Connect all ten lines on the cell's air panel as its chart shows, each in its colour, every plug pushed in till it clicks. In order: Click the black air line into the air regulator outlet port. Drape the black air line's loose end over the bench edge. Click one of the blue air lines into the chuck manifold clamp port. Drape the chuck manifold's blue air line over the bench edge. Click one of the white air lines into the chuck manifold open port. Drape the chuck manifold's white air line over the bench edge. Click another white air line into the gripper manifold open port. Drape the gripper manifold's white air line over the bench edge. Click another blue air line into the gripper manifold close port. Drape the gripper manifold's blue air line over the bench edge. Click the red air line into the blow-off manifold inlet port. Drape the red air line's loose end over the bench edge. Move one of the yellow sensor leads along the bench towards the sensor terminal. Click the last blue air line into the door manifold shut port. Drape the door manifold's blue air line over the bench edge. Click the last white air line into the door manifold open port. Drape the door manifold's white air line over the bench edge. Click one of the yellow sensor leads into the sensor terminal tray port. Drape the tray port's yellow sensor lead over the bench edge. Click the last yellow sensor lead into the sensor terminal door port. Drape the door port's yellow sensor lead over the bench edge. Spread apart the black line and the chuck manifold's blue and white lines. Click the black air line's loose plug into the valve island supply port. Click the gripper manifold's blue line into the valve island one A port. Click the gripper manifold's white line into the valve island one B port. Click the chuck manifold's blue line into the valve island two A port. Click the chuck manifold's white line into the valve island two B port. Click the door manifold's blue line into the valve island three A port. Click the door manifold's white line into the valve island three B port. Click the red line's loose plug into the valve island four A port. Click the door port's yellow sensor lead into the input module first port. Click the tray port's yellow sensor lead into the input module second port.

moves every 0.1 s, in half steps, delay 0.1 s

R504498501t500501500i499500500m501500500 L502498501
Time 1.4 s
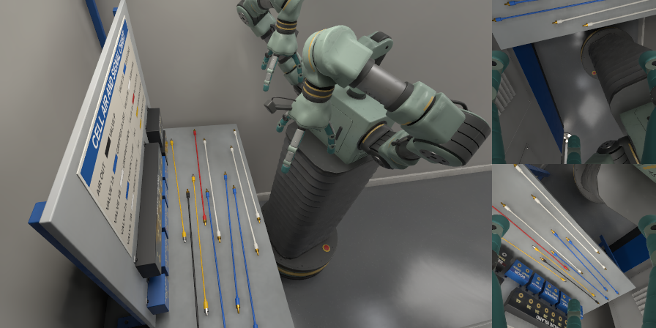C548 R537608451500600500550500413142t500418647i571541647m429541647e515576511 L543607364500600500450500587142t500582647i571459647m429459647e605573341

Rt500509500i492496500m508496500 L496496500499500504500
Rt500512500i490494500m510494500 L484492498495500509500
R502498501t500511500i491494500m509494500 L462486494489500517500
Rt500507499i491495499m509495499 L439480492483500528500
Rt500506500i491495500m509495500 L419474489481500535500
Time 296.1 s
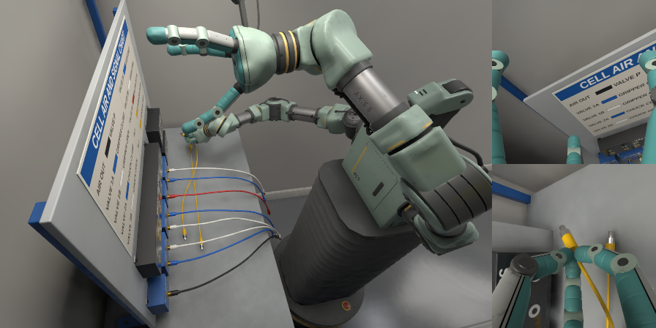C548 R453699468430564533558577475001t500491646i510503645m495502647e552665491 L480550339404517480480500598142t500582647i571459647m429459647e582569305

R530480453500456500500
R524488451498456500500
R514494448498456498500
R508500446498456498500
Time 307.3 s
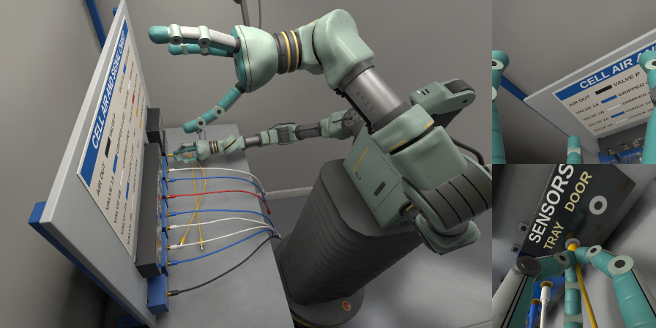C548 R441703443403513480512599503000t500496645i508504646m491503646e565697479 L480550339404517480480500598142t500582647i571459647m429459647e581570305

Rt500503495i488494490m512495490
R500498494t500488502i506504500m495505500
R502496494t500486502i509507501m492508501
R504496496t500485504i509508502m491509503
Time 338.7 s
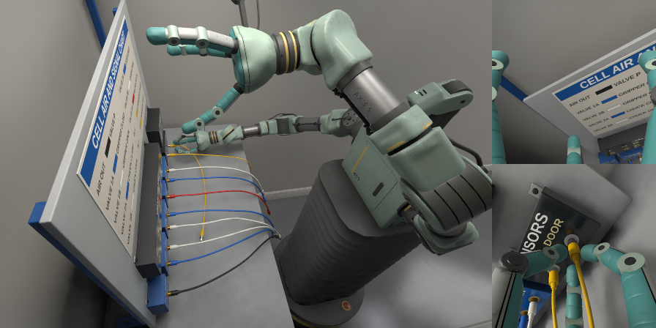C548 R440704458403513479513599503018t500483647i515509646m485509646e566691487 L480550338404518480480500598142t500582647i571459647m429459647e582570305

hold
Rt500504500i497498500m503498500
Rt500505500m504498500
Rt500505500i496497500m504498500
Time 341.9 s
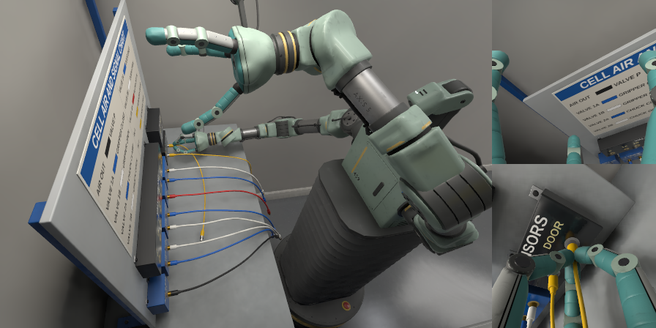C548 R438704457403512480512599502012t500486645i512506645m488506645e564692485 L479550338404518480479500598142t500582647i571459647m429459647e582570305

Rt500492502i507505502m494504502
Rt500499501i502502501m499501501
Rt500502500i499500500
hold
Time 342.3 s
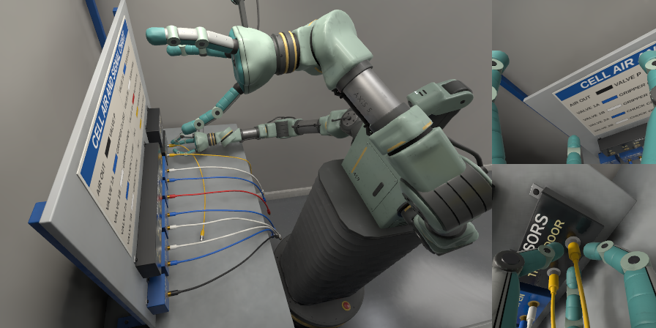C548 R438704457403512480512599502025t500479647i518510647m483510647e564692485 L480550338404517480480500598142t500582647i571459647m429459647e582570305

Rt500502500i499499500
Rt500501500
R504496498500502496500
R508496498500506492500
R514496500501514484500
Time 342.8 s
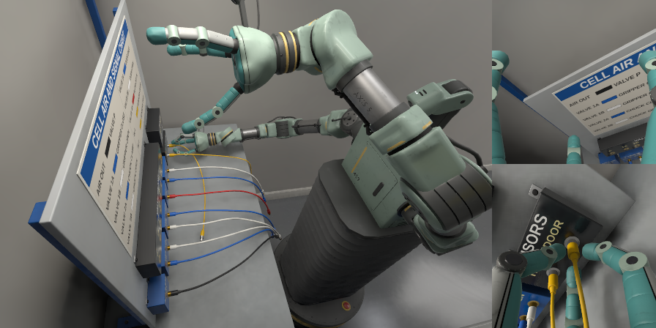C548 R438704457403514481514599502022t500481647i517510647m483510647e564691486 L479550339404517480480500598142t500582647i571459647m429459647e582570305

R520498501501520476500
R520500501499526470500
R520502503499528466500
R516504505499528466500
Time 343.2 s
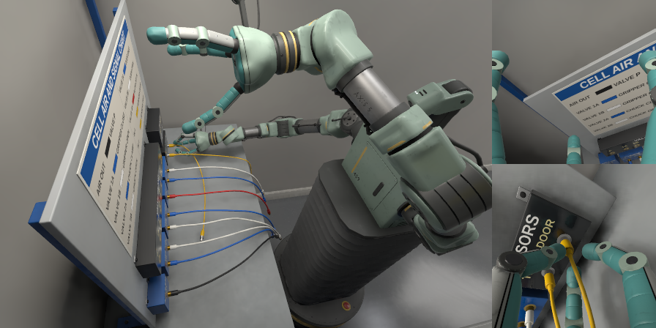C548 R441705458405529494529596499022t500481647i517510647m483510647e564691485 L480550339404517480480500598142t500582647i571459647m429459647e582570305

R514504506501528466500
R512506506501528466500e465498465
R512504506501528466500e462498457
R512504506501526468500
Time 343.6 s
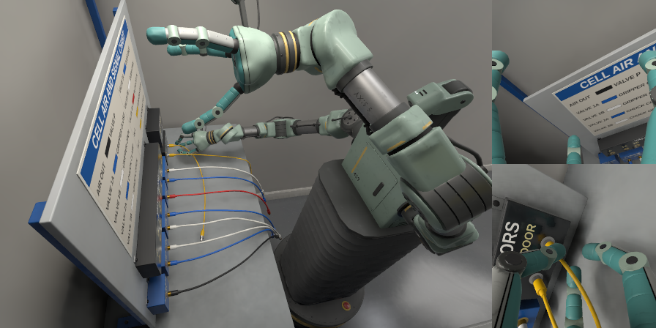C548 R443707460413548509547588492023t500481647i517510647m483510647e559691481 L479550339404518480480500598142t500582647i571459647m429459647e582570305

R510502506501522474500
R508500504501516482500
R506498502
hold
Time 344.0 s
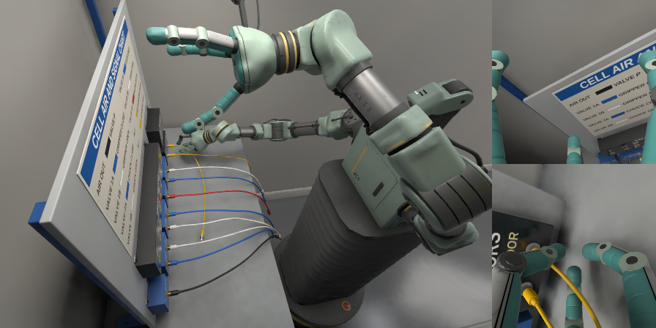C548 R445708461421558518557581487022t500481647i517510647m483510647e555690476 L479550338404518480480500598142t500582647i571459647m429459647e582570305

hold
Rt500505500i495497500m505497500
hold
Rt500505500i495497500m505497500
Rt500505500i495497500m505497500
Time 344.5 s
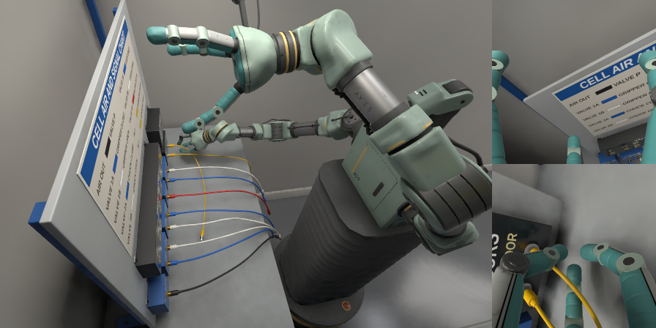C548 R445708461421559518557581487014t500485647i513507647m487507647e555690476 L480550339404517480480500598142t500582647i571459647m429459647e582570305

Rt500505500i495497500m505497500
Rt500505500i495497500m505497500
Rt500505500i495497500m506497500
Rt500505500i495497500m506497500
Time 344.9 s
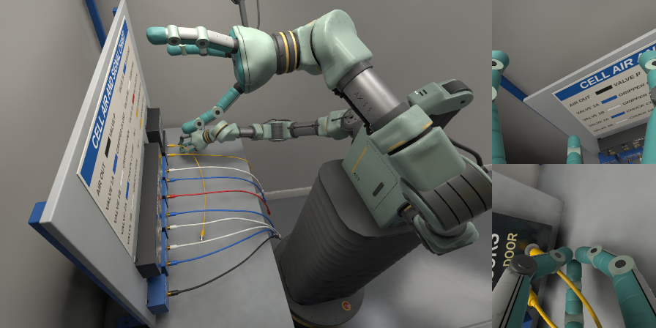C548 R445708461421558518557581487002t500491647i508504647m493504647e555690476 L480550339404517480480500598142t500582647i571459647m429459647e582570305

R506490500t500506500i494497499m506496499
R510482500t500505498i494497497m506496497
R518466505500502500500t500517490i478487485m522487484
R526446507t500530478i464479466m537479465
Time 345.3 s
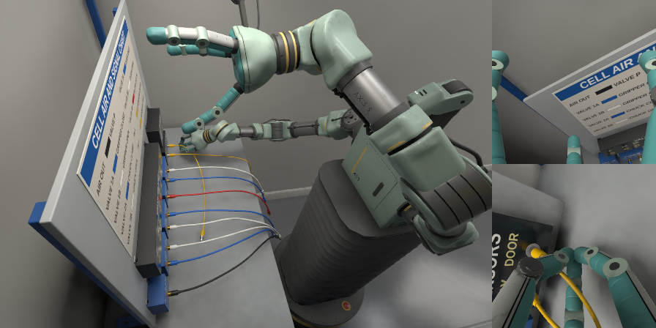C548 R445707462421558518557581487000t500493648i506504649m494504649e555689477 L479550339404517480480500598142t500582647i571459647m429459647e582570305

R538424511500502500500t500539467i456474446m544474445
R545402516500504502500
R553390520t500537468i457475447
R555382520500506502500e497470524
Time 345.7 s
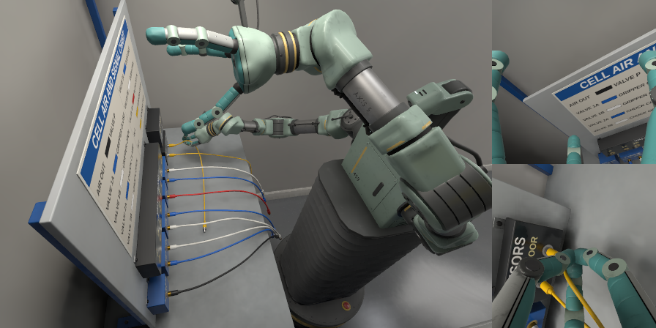C548 R451694464421558520556581486000t500496647i505503648m495504648e556686482 L479550339404518480480500598142t500582647i571459647m429459647e582570305

R557380520e493468520
R557382518500504502500
R563394518500504500500
R571412521498504494500
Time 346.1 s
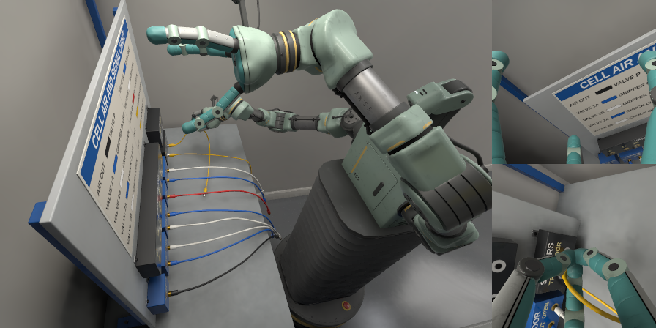C548 R461675468421557522555582484000t500496646i505504648m495504648e556680487 L480550338404517480480500598142t500582647i571459647m429459647e582569305

R583436521498502488500
R595464523497498482500
R605492522495496478500
R615512522493496472500e557460572
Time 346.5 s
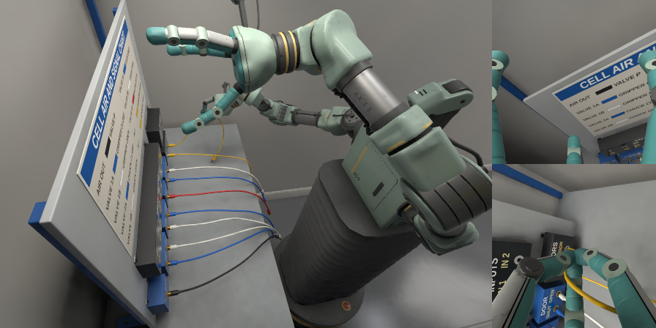C548 R475665472425563521560578483000t500496646i505504648m495504648e560673495 L479550338404517480480500598142t500582647i571459647m429459647e582569305

R619524522493496470500
R621530522493496468500
R617536522493496466500
R611542520491496466500e580442561
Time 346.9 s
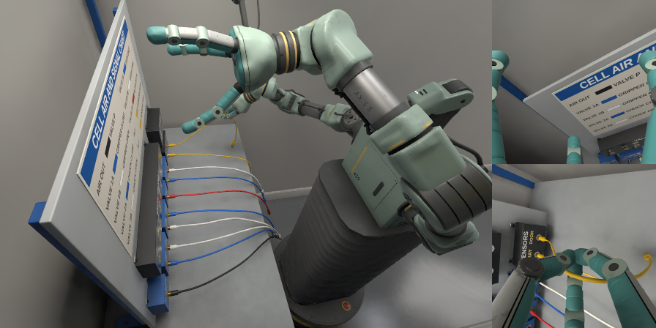C548 R495670476436575517573566482000t500496646i505504648m495504648e574663510 L480550339404517480480500598142t500582647i571459647m429459647e582570305

R598554515491498464500e570460547
R584566513489502462500e553476530
R570578510489504460500
R558590508487508460500
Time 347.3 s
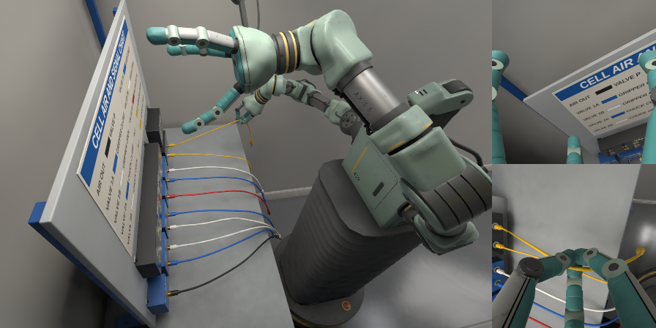C548 R511681478454588512585548479000t500496646i505504648m495504648e585658516 L479550338404517480480500598142t500582647i571459647m429459647e582570305

R550598506487508460500
R546600506488508458500e508528496
R544596506487508460500e506534494
R540586503489506466500e500534490
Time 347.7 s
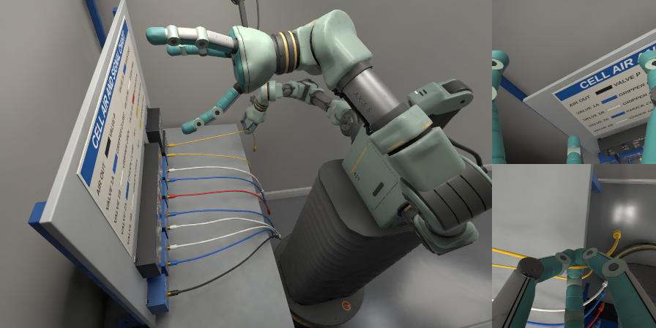C548 R520698480477597507593524472000t500496647i505504648m495503648e588661516 L479550339404518480480500598142t500582647i571459647m429459647e582570305

R532566503493506474500m544474446e500528492
R524546501495504482500
R516526501496502488500
R510512500
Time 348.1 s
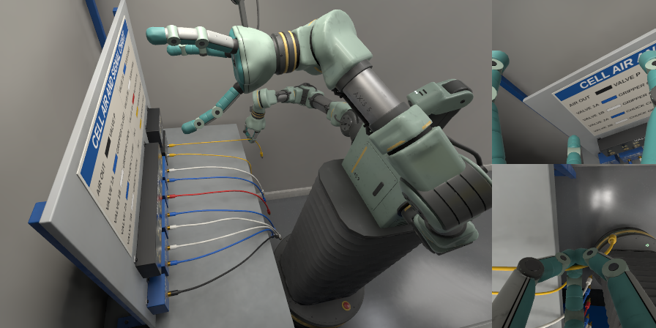C548 R525709480492600502594508468000t500496646i505504648m495504648e588664516 L480550339404517480480500598142t500582647i571459647m429459647e582570305

hold
hold
hold
hold
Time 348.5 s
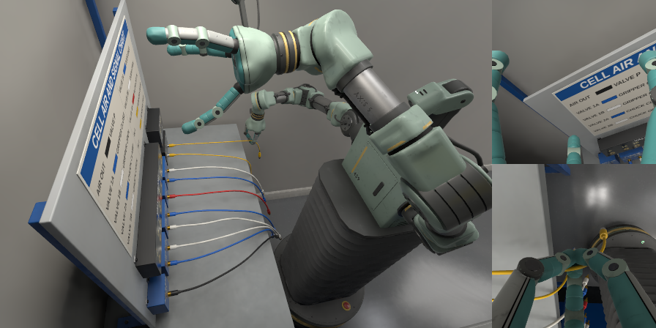C548 R526711480494600502595506468000t500496646i505504648m495504648e588664516 L479550338404517480480500598142t500582647i571459647m429459647e582570305

R502502498498500500500t500535470i458475449m543474448
R504506498496500500500t500520483i471482470m530482469
R504514496492500498500t500492497i500499493m501499492
R504520494490500498500t500473500i522513499m477513498
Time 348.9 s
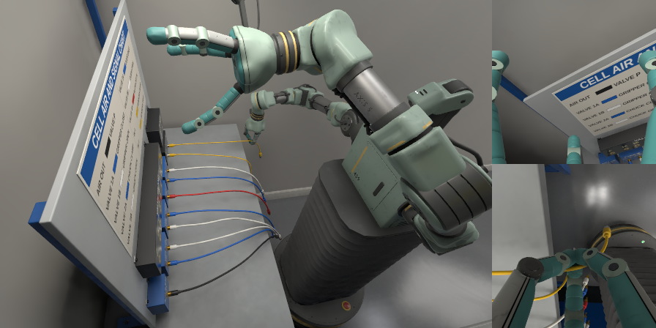C548 R526712480495600500595505468000t500494646i505503647m495503647e589666515 L480550339404517480480500598142t500582647i571459647m429459647e582570305

R502524494488500498500t500474502i524515501m474516500
R504526494488500498500m473517502
R504526494486500498500m482512500
R504526492486500498500m489508499
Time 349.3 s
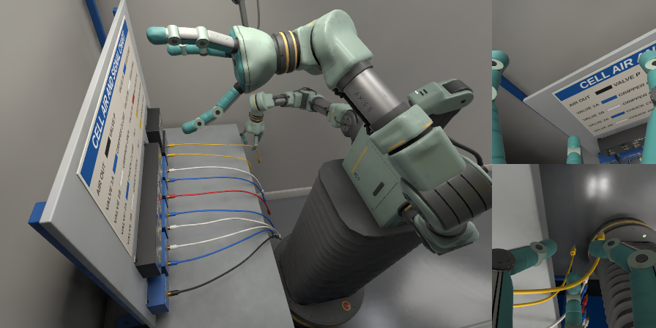C548 R526716479497600493595501468051t500468647i528516647m469518646e590671514 L480550339404517480480500598142t500582647i571459647m429459647e582570305

R504528494486500498500
R504528494486500498500m499501500e509542484
R504528494486500498500m502499501
R504524492486500498500m506497501
